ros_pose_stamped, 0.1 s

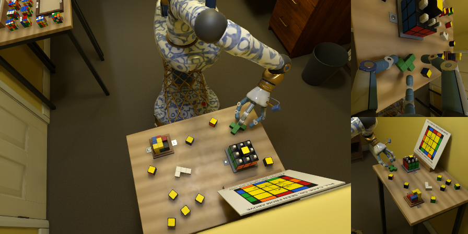R 512 200 54, 50 -50 -70, -37 -86 35, 57, tips 0 -37 147, 32 18 147, -32 18 147. Camera 899 -56 879, -47 -2 -88, 9 99 -7
pose: {position: {x: 0.5122, y: 0.2001, z: 0.0542}, orientation: {x: 0.915, y: -0.124, z: 0.305, w: 0.234}}
gripper: {position: 0.0572}
thumb: {thumb_x: 0.0000, thumb_y: -0.0366, thumb_z: 0.1466}
index: {index_x: 0.0317, index_y: 0.0183, index_z: 0.1467}
middle: {middle_x: -0.0318, middle_y: 0.0185, middle_z: 0.1465}

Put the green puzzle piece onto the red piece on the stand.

pose: {position: {x: 0.5140, y: 0.1980, z: 0.0416}, orientation: {x: 0.915, y: -0.123, z: 0.305, w: 0.234}}
gripper: {position: 0.0578}
thumb: {thumb_x: 0.0000, thumb_y: -0.0367, thumb_z: 0.1466}
index: {index_x: 0.0320, index_y: 0.0184, index_z: 0.1467}
middle: {middle_x: -0.0321, middle_y: 0.0186, middle_z: 0.1466}
